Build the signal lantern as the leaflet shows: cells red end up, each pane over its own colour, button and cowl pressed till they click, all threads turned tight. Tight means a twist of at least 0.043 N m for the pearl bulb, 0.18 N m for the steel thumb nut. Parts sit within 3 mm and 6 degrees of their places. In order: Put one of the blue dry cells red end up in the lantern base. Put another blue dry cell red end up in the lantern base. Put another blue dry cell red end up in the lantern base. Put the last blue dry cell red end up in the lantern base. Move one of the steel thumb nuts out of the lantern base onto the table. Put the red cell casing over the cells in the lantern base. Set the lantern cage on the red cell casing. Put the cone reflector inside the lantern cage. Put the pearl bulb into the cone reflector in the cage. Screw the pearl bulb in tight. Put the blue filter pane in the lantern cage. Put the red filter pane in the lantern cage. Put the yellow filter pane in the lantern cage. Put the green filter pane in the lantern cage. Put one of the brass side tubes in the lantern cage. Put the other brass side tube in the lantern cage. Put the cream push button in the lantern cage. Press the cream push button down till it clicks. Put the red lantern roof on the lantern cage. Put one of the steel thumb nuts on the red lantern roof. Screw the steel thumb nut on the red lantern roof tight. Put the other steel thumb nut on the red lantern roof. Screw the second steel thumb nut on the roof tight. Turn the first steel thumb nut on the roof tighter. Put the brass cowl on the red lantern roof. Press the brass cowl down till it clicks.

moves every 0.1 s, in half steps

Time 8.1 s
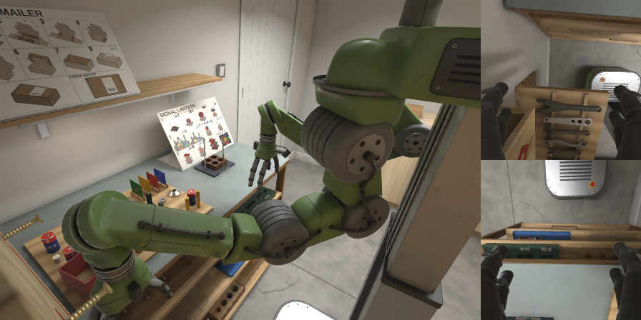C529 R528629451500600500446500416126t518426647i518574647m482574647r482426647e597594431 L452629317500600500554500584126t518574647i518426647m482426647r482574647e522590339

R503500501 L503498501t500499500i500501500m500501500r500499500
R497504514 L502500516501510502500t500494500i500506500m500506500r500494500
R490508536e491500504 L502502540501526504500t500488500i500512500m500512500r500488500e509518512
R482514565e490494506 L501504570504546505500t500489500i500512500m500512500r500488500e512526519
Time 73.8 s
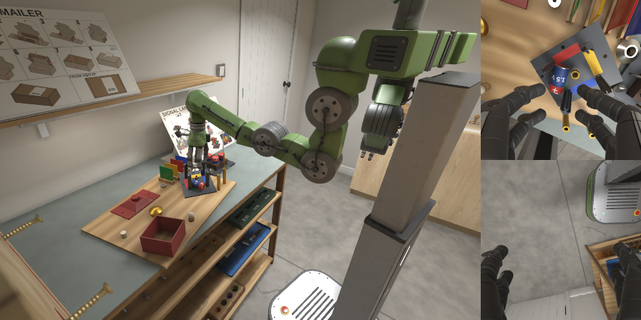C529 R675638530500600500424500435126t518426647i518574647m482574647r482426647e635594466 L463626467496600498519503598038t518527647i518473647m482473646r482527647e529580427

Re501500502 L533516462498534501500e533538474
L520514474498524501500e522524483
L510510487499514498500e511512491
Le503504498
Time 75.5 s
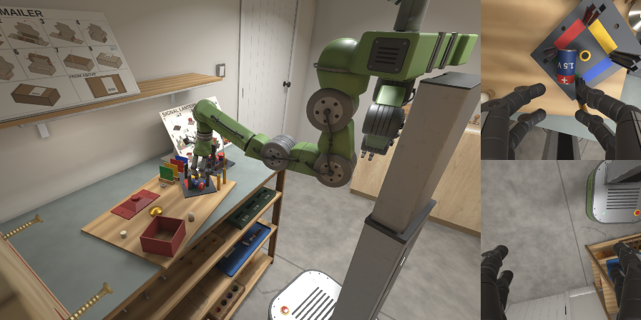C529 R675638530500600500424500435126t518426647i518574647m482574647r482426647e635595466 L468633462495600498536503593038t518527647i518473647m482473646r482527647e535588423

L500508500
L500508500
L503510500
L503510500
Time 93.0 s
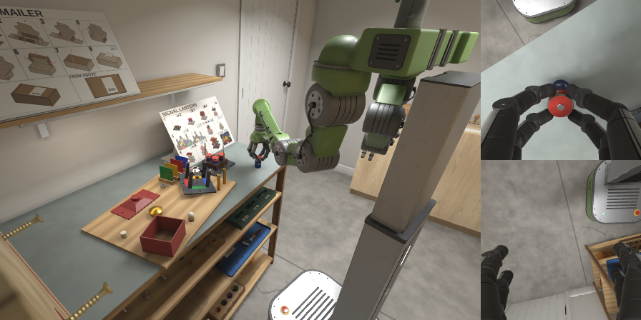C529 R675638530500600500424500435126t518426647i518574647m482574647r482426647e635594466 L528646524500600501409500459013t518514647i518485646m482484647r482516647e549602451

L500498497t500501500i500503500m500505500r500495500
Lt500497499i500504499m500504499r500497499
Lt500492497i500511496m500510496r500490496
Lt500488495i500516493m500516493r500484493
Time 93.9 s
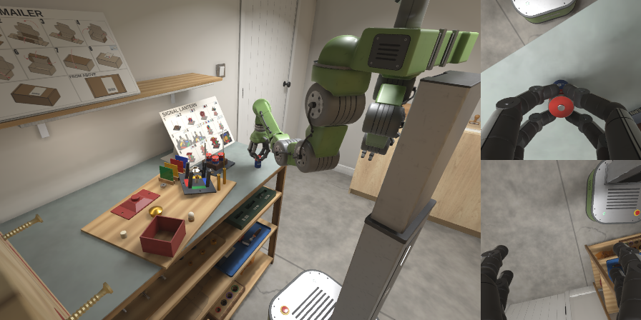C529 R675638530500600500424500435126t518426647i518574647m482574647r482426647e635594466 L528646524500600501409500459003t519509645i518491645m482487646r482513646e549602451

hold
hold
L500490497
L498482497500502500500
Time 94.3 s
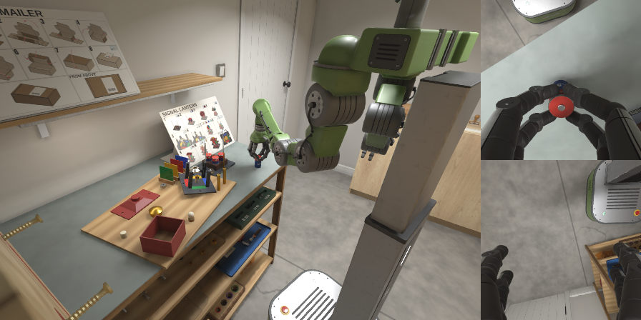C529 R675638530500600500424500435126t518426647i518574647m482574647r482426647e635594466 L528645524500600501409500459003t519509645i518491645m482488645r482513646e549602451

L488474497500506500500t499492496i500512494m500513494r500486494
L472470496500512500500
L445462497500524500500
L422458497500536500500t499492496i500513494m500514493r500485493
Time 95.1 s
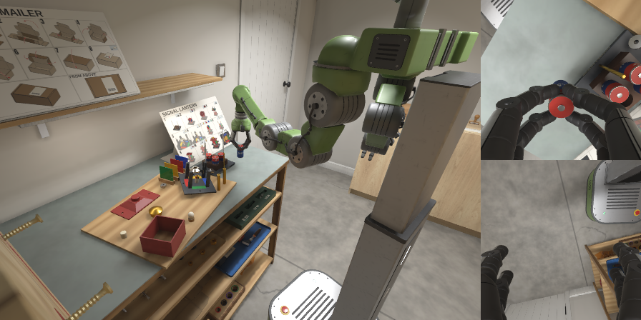C529 R675638530500600500424500435126t518426647i518574647m482574647r482426647e635594466 L502630524501600500400501498002t519509645i518491645m482488645r482513646e536587457

L398462505501548502500
L397470511500548503500
L404482516500548503500
L416496522501546502500
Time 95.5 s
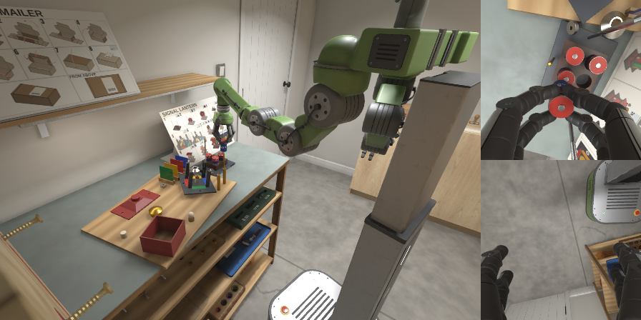C529 R675638530500600500424500435126t518426647i518574647m482574647r482426647e635594466 L482625527500600499405500532002t519509645i518491645m482488645r482513646e524575464

L438510518501542502500
L459520512501536502500
L481530505501524502500
L493530500501514502500
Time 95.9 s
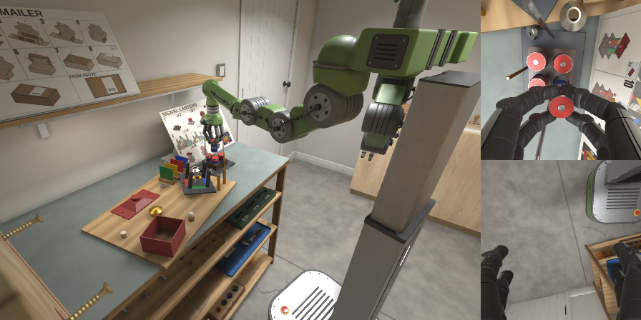C529 R675638530500600500424500435126t518426647i518574647m482574647r482426647e635594466 L471628530500600499416501555002t519509645i518491645m482488645r482513646e517569468

L502522499
hold
hold
hold
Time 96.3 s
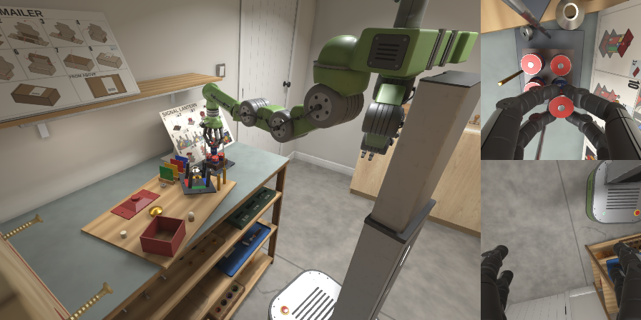C529 R675638530500600500424500435126t518426647i518574647m482574647r482426647e635594466 L471632530500600499418500557002t519509645i518491645m482488645r482513646e517570468

hold
hold
L502496496
L505496496
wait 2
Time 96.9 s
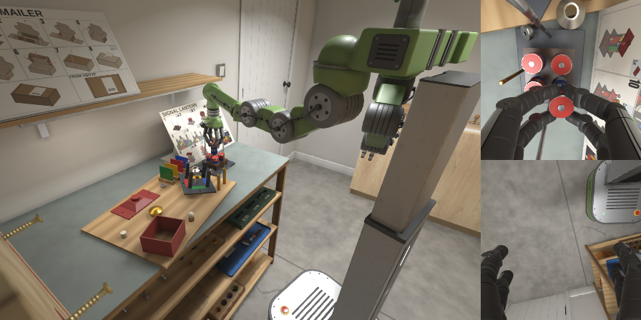C529 R675638530500600500424500435126t518426647i518574647m482574647r482426647e635594466 L472631530500600500418500557002t519509645i518491645m482488645r482513646e518570468

hold
L500500497502500499500
L501506494
L501508494504500499500
L502510493
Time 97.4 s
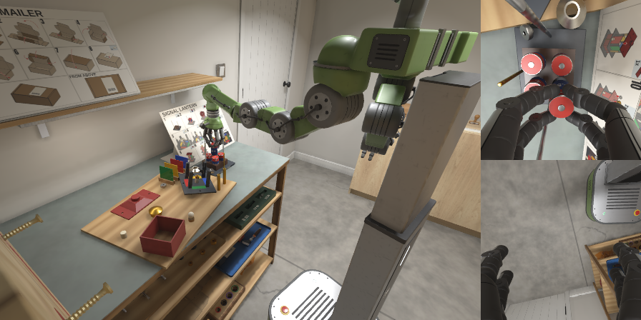C529 R675638530500600500424500435126t518426647i518574647m482574647r482426647e635594466 L472633530500600501418500557002t519509645i518491645m482488645r482513646e518572467

L501510494504500499500
L501508494
L502508496
L503508498
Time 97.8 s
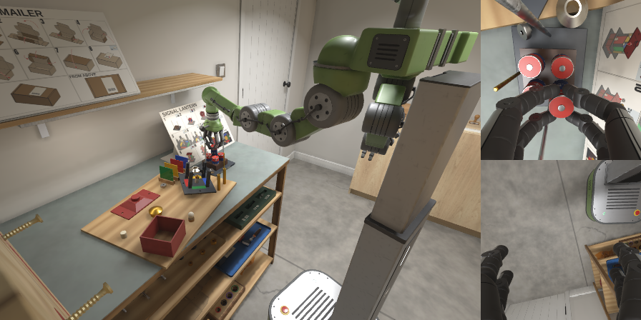C529 R675638530500600500424500435126t518426647i518574647m482574647r482426647e635594466 L472635529501600503418499557002t519509645i518491645m482488645r482513646e518574466

L503510498502500499500
L500510497
L500510497
L500510497
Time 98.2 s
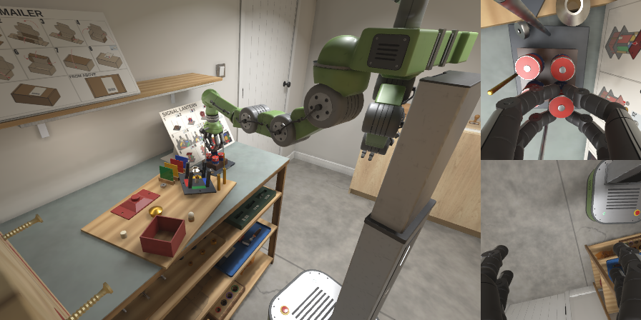C529 R675638530500600500424500435126t518426647i518574647m482574647r482426647e635594466 L472638529501600503418499557002t519509645i518491645m482488645r482513646e518575465

L502510499
L502508499
L503508498
L502510496
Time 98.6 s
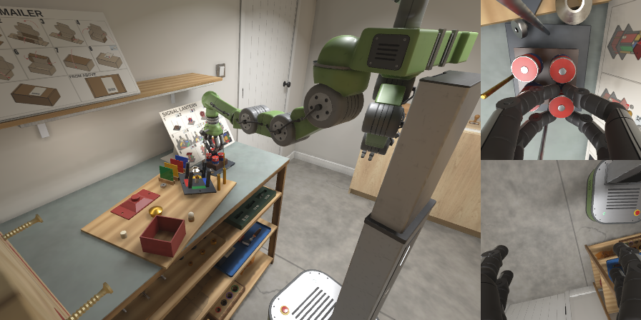C529 R675638530500600500424500435126t518426647i518574647m482574647r482426647e635594466 L472640529501600503418499557002t519509645i518491645m482488645r482513646e518576465

L500510497
L500508497
L500506497
L502504496
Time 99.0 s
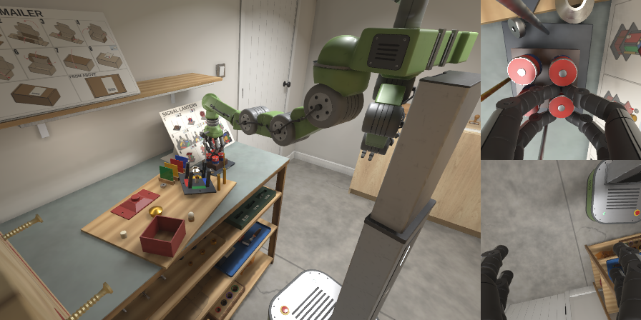C529 R675638530500600500424500435126t518426647i518574647m482574647r482426647e635594466 L472642529501600503418499557002t519509645i518491645m482488645r482513646e518577465

hold
hold
Lt499494497i500510495m500512495r500487494
L500496497t499507500i500496500m500498499r500501499
Lt499519502i500479502m500482501r500517501
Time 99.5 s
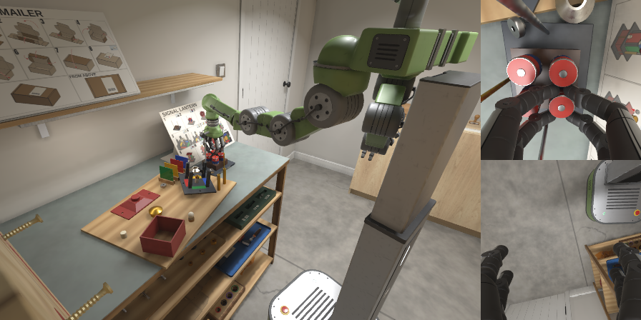C529 R675638530500600500424500435126t518426647i518574647m482574647r482426647e635594466 L472643529501600503418499557007t519512645i518489645m482486645r482515645e518577465

Lt499525502i500474502m500477501r500522501
Lt500522501i500474501m500476501r500522501
L502498496t500511500i500487500m500481500r500512500
L505494494i500491500m500483500r500504500
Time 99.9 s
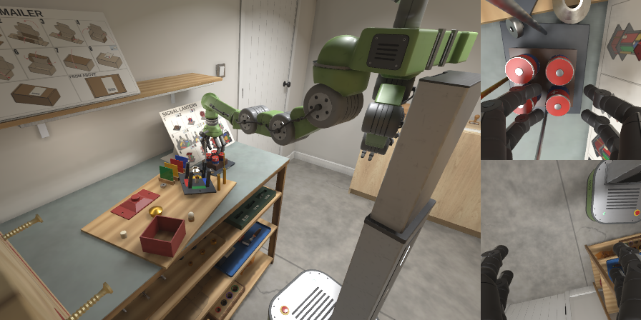C529 R675638530500600500424500435126t518426647i518574647m482574647r482426647e635594466 L471641530501600504417499556052t518536647i518468646m482469645r482536647e517576466

L508486491i500492501m500484501
L511478484m500485501
L513474475498498501500i500493501
L524476456498496501500m500487501
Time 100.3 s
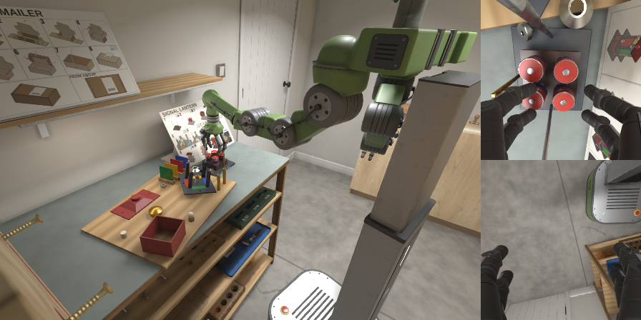C529 R675638530500600500424500435126t518426647i518574647m482574647r482426647e635594466 L473637527501600503417499555060t518536647i518461647m482457646r482536647e519578464

L535482440497492500500i500501500m500497501
L546490439497490500500i500503500m500507500
L552500443497488500500i500504500m500510500
L546510439497488500500
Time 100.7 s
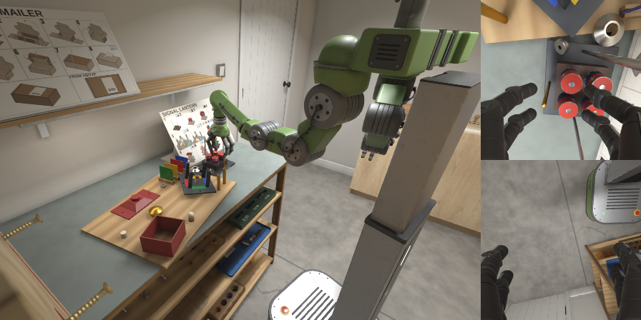C529 R675638530500600500424500435126t518426647i518574647m482574647r482426647e635594466 L482636515500600503413498549057t518536647i518463647m482461647r482536647e526587454

L536516432496486498500
L530526431496488498500
L531536436497490500500
L536540445497492500500e535534453
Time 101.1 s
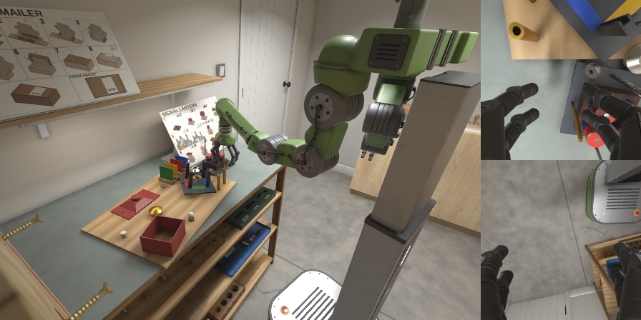C529 R675638530500600500424500435126t518426647i518574647m482574647r482426647e635594466 L488642502499600501409499542057t518536647i518464647m482463647r482536647e534595443

L540540454497494500500e532528460
L531536471499496498500e523522474
L518534484e513518485
L505518494
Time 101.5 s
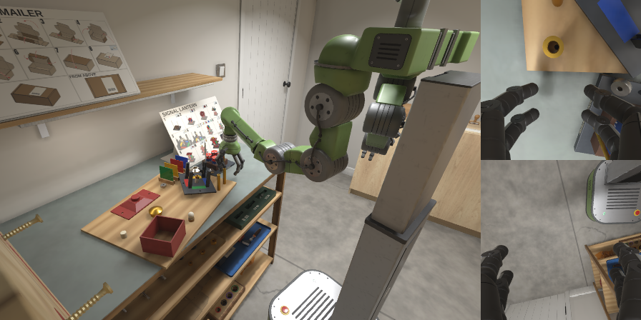C529 R675638530500600500424500435126t518426647i518574647m482574647r482426647e635594466 L493649497500600501408500540057t518536647i518464647m482463647r482536647e539600437

hold
hold
hold
L502514499
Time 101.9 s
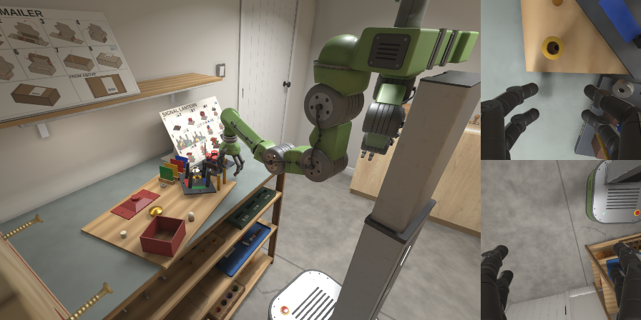C529 R675638530500600500424500435126t518426647i518574647m482574647r482426647e635594466 L493649497500600501408500540057t518536647i518464647m482463647r482536647e539601436

L500528497498500501500
L499536496
L498530494
L496520488
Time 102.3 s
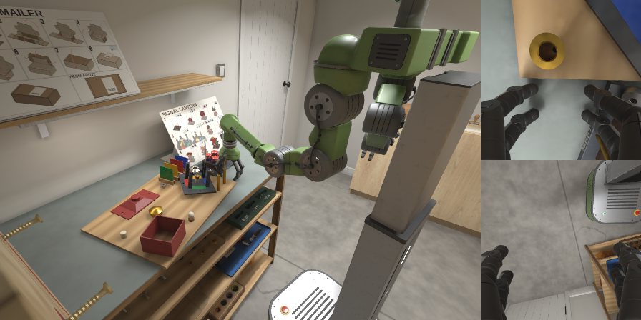C529 R675638530500600500424500435126t518426647i518574647m482574647r482426647e635594466 L493656496500600500408500540057t518536647i518464647m482463647r482536647e540603436

L495508484
L493500478500502500500
L493498475
L488500471500502500500i500500499
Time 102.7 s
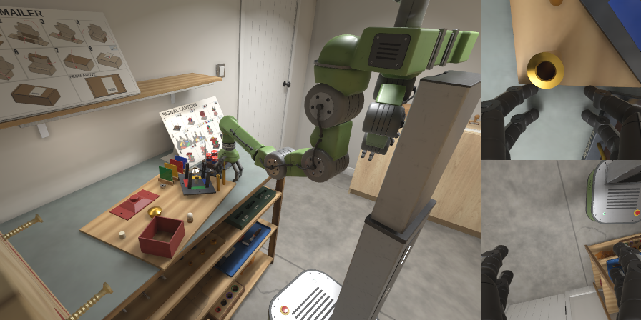C529 R675638530500600500424500435126t518426647i518574647m482574647r482426647e635594466 L492656493500600500409500541056t518536647i518464647m482464647r482536647e540604434

L487500470500504500500
L486498468t501500500
L486498468500504500500t501501500
L487498470500504500500i500502500
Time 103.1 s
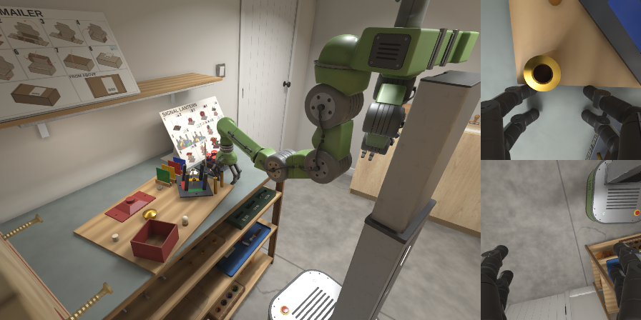C529 R675638530500600500424500435126t518426647i518574647m482574647r482426647e635594466 L489656487500600500410500543056t518535646i518463646m482464647r482536647e541605431

L485500471498504501500
L486500468498504501500
L484498467t501502500
L483498465500504500500i500503500
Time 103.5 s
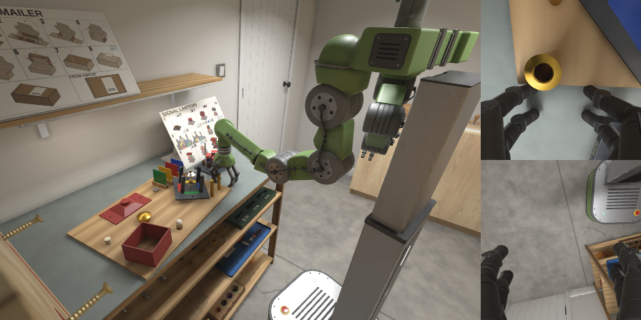C529 R675638530500600500424500435126t518426647i518574647m482574647r482426647e635594466 L487656482500600500411500545056t518535646i518463647m482464647r482536647e541605428

L483498465
L482498463498504501500
L483498465498504501500
L483498465498504501500
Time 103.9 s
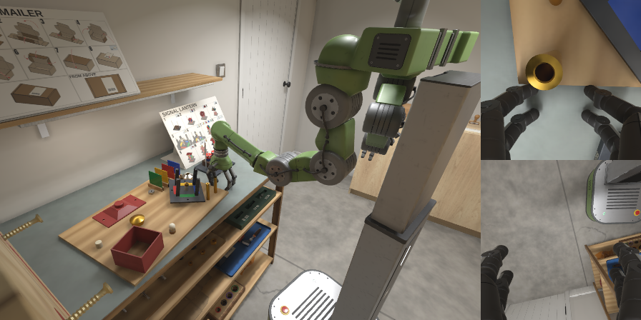C529 R675638530500600500424500435126t518426647i518574647m482574647r482426647e635594466 L484656476500600500412500548056t519536646i518464647m482464647r482536647e541605426

L486498468500504500500
L490498477
L493498488t500501501
Lt500501501
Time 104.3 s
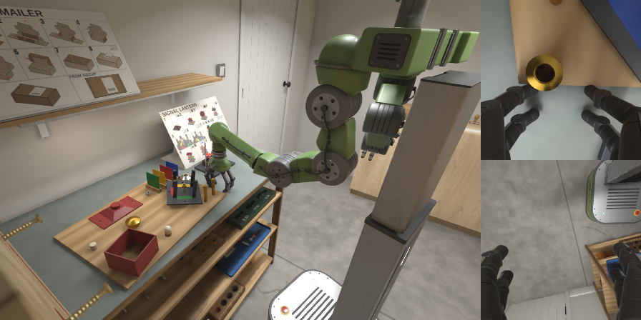C529 R675638530500600500424500435126t518426647i518574647m482574647r482426647e635594466 L483656473501600500413500549056t519536647i518464647m482464647r482536647e541605424

hold
hold
hold
hold
L493500485498502501500
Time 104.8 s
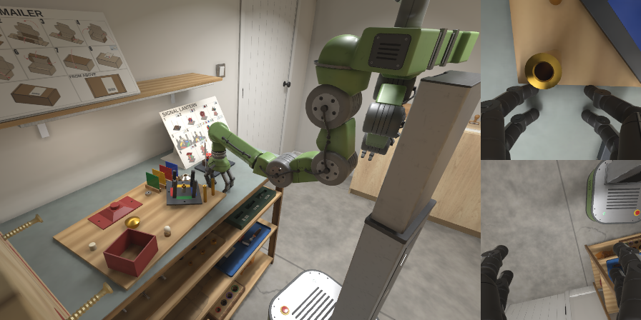C529 R675638530500600500424500435126t518426647i518574647m482574647r482426647e635594466 L483656473500600500413500549056t518536647i518464647m482464647r482536647e541605424

L489500473498504501500t500501500
L485498464
L481498462500504500500t501501499
L482500463500504500500
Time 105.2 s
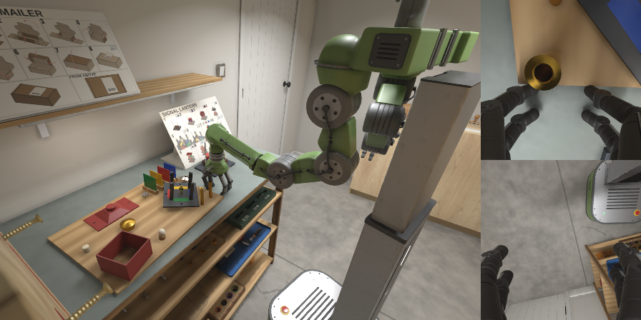C529 R675638530500600500424500435126t518426647i518574647m482574647r482426647e635594466 L480656467501600500414501551056t518536647i518465647m482464647r482536647e541605422

L482500463501504502500
L483498465500504503500i500501500
L483498465498504501500
L483498465498504501500
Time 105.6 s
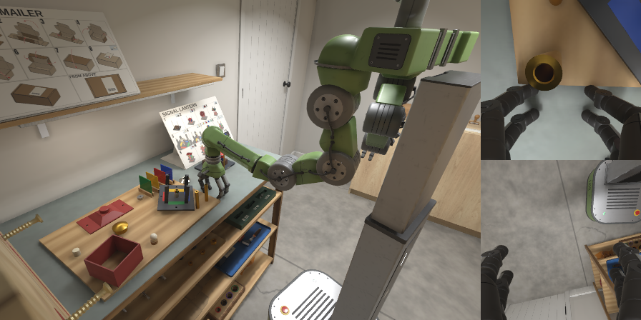C529 R675638530500600500424500435126t518426647i518574647m482574647r482426647e635594466 L477656461500600500416500554056t519536646i518465647m482464647r482536647e541605420

L483498465500504500500
L483498465500504500500i500500499
L482498463498504501500
L482498463500504503500
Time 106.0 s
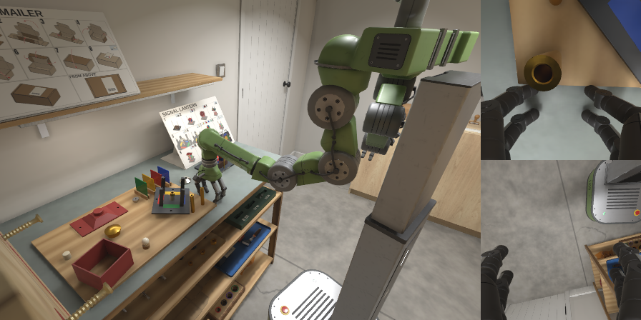C529 R675638530500600500424500435126t518426647i518574647m482574647r482426647e635594466 L475656455500600500417501556056t519536646i518464646m482464647r482536647e541604418

L483498465500504503500t500500501
L484498467i500500501
L485496471498504501500
L493484485
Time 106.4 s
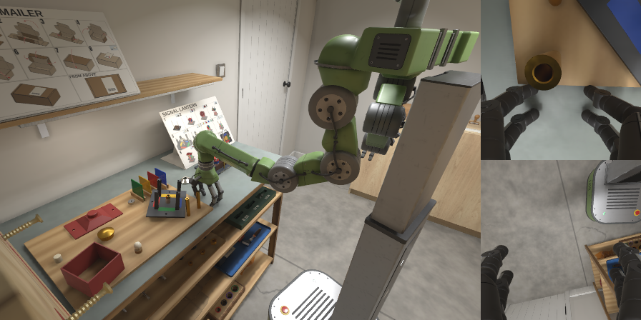C529 R675638530500600500424500435126t518426647i518574647m482574647r482426647e635594466 L472656450500600500419500558056t518536647i518464647m482464647r482536647e541604417

L503472500
L506462508500500500500
L506458505
L505458504
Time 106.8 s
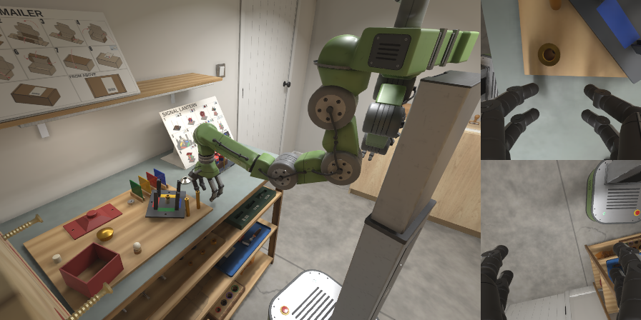C529 R675638530500600500424500435126t518426647i518574647m482574647r482426647e635594466 L473648451500600500419500558056t519536647i518464647m482464647r482536647e541601417

L504466502
L503480500
hold
L502498499
hold
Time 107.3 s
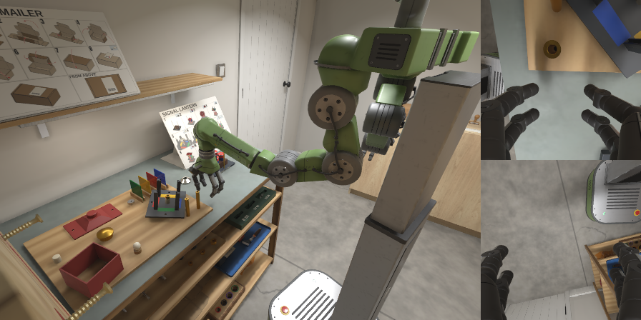C529 R675638530500600500424500435126t518426647i518574647m482574647r482426647e635594466 L473645452500600500419500558056t519536647i518464647m482464647r482536647e540599418

hold
hold
hold
L500500500
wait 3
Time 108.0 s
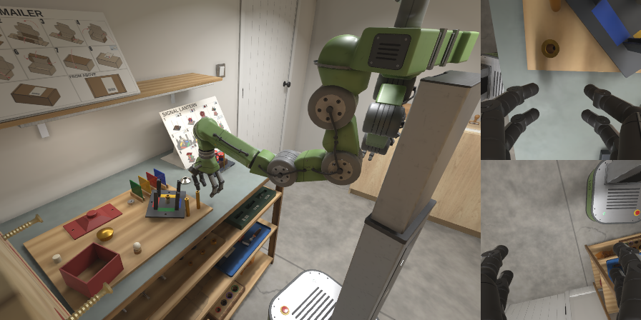C529 R675638530500600500424500435126t518426647i518574647m482574647r482426647e635594466 L473645452500600500419500559056t519536647i518464647m482464647r482536647e540599418

L503498520500490500500t500494500i500506500m500506500r500494500
L501498544500478500500t500489500i500511500m500511500r500489500
L499498571500466500500t500495499i500506499m500506499r500494499
L500500586502458499500t500498500i500501500m500501500r500499500
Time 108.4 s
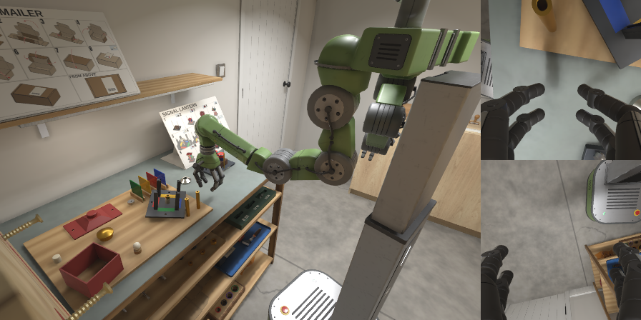C529 R675638530500600500424500435126t518426647i518574647m482574647r482426647e635594466 L473645462500600499410501543041t519528647i518472646m482471646r482528646e537600422

L500498596503454500500t500497500i500503500m500504500r500497500
L501498600503452500500t500493499i500507499m500507499r500493499
L501498600503452500500t500498500i500502500m500502500r500498500
L502498597503452500500t500497499i500503499m500503499r500497499
